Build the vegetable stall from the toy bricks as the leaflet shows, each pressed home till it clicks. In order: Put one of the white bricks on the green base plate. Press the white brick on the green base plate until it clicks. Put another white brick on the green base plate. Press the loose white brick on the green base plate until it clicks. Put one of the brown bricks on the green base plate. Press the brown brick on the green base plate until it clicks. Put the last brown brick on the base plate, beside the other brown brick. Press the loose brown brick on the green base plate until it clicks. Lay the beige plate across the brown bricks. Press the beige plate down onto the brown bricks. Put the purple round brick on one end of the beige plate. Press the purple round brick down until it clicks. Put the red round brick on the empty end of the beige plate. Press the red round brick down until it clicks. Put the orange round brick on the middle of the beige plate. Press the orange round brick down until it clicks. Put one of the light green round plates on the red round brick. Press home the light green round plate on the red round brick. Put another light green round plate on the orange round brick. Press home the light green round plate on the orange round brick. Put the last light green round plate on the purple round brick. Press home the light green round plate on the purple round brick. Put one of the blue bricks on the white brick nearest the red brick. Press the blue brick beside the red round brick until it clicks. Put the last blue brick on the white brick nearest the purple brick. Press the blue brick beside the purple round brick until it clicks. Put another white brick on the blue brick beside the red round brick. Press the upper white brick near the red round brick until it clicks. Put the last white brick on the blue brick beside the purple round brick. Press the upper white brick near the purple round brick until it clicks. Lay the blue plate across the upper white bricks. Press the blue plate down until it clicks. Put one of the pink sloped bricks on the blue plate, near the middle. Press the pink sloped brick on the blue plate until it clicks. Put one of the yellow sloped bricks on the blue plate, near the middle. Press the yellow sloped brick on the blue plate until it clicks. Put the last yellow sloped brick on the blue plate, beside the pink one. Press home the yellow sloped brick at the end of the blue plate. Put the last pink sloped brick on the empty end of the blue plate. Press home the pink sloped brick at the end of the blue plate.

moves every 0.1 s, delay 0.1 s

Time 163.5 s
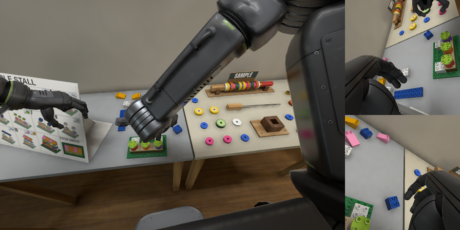C550 R494597318500600499529501596030t513510596i513568596m505537561r492534554l482533549e543504306 L426581313500600500423500436054t512494604i520427605m506427605r492466555l482467550e373539235 E490550

R518510524t499496499i499505499m500500502r500500502l500500501
R511509513501503500500r500500501
Rt500496499m500500501
Rt500498499
hold
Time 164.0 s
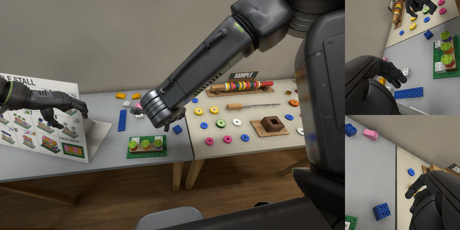C550 R499599326500600500534500594036t513506594i512573595m505536562r491534555l482533550e549507308 L426581313500600500423500436054t512494604i520427605m506427605r492466555l482467550e373540235 E490550

hold
hold
B500500504
B499499517
B498498534
B498498550
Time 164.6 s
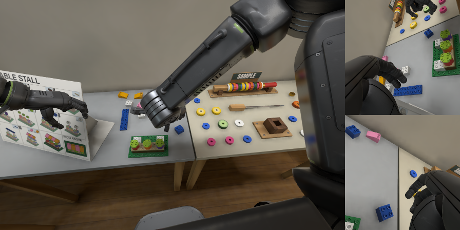C550 R499600326500600500534500594036t513506594i512573595m505536562r491534555l482533550e549507307 L426581313500600500423500436054t512494604i520427605m506427605r492466555l482467550e373539234 E490550

B498498560
B497497565
B497497565
B497497558
B498498547
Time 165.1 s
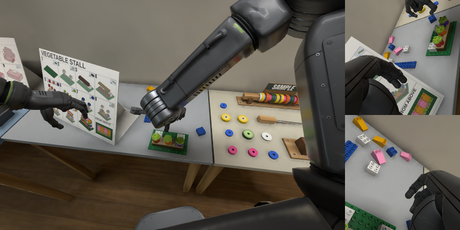C550 R500599326500600500534500594036t513506594i512573595m505536562r491534555l482533550e549507308 L426581313500600500423500436054t512494604i520427605m506427605r492466555l482467550e373540235 E490550

B499499531
B500499513
hold
hold
hold
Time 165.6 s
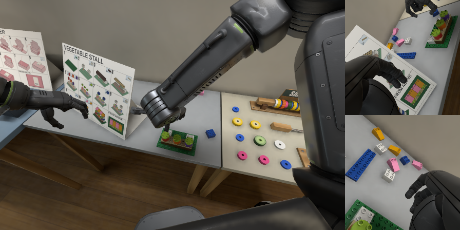C550 R500600326500600500534500594036t513506594i512573595m505536562r491534555l482533550e549507308 L426581313500600500423500436054t512494604i520427605m506427605r492466555l482467550e373539235 E490550

hold
hold
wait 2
Rt500500501i500501501m500500501
Rt500497505i501504506m499501510
Rt501491509i503512509m499510528
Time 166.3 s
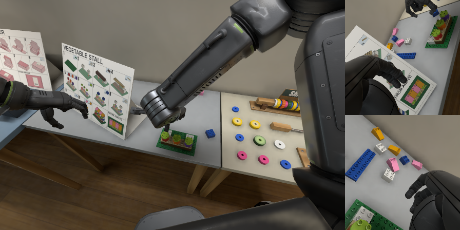C550 R499600326500600500534500594036t513506594i512574596m505536563r491534555l482533550e549507308 L426581313500600500423500436054t512494604i520427605m506427605r492466555l482467550e373540235 E490550

Rt501487508i506514507m499533539
Rt502488505i505511503m501550532
Rt500492501i505504501m501544515
Rm501521502
Rm500509499
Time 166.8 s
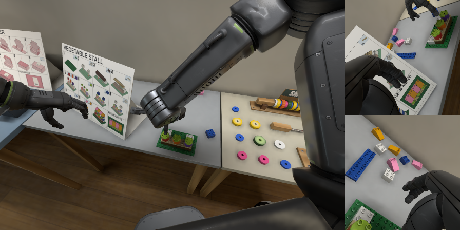C550 R499600326500600500534500594081t514491604i519590604m505585606r491534555l482533550e549507308 L426581313500600500423500436054t512494604i520427605m506427605r492466555l482467550e373540235 E490550

Rt499499500
Rm500503500
hold
R501500500t500502501i500498501m500498500
R504501509500501500500t500507501i500492500m500492500
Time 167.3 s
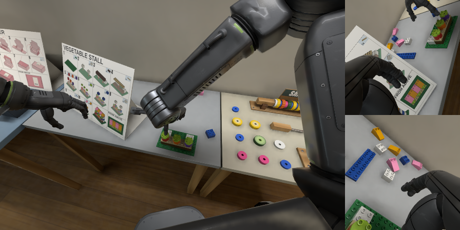C550 R499600326500600500534500594081t513490603i520588605m505589605r491534555l482533550e549507308 L426581313500600500423500436054t512494604i520427605m506427605r492466555l482467550e373540235 E490550

R508503521500503500500t500511501i500488500m500488500
R513506537500505500500t500512501i500489500m500488500
R517508549500506500500i500496500m500495500
R521510560500507500500t500505499i500498500m500495500e514517511
R523511566500508500500t500494499i500498500m500498500e512520512
